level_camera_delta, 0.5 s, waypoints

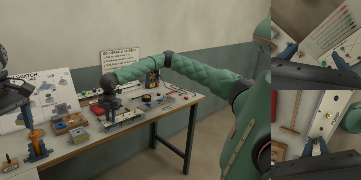R -135 482 803, 0 100 0, 95 0 -30, 22. L -329 274 372, 0 100 0, -31 0 -95, 110. Base. Camera 535, 0 37 93, 100 1 0

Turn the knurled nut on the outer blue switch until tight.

R500500500500594500478 L500500500 B500500500
